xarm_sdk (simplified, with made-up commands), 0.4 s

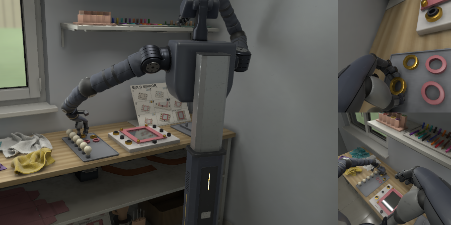R 289 -28 1458, -33 38 -87, 76 65 0, 96, tips 15 -12 123, 21 106 124, 4 106 125, -13 107 122, -28 104 102. L 514 510 791, 0 0 -100, -79 61 0, 34, tips 15 -20 125, 24 -68 126, 6 -70 126, -10 -40 66, -21 -39 59. Base. Camera -1414 618 1503, 91 -30 -28, -30 -95 5
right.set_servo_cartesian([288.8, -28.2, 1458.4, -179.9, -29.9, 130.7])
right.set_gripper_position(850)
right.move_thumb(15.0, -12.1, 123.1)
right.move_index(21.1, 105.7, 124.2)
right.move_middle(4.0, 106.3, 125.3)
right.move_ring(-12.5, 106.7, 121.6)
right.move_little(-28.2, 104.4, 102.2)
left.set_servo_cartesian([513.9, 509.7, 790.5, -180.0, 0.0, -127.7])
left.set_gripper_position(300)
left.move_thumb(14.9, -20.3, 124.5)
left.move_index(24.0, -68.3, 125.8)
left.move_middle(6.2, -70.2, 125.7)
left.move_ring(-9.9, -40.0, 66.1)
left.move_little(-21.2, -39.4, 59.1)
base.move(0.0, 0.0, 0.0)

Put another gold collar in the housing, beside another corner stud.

right.set_servo_cartesian([288.0, -28.2, 1458.7, -180.0, -29.9, 130.7])
right.move_thumb(14.9, -12.0, 123.1)
left.set_servo_cartesian([521.4, 446.3, 834.3, -179.9, 0.0, -127.8])
left.set_gripper_position(150)
left.move_thumb(15.9, -37.7, 120.7)
left.move_index(22.9, -58.6, 123.6)
left.move_middle(6.3, -63.7, 122.7)
left.move_ring(-9.8, -40.3, 61.0)
left.move_little(-20.2, -39.4, 55.8)
base.move(0.1, 0.0, 0.0)
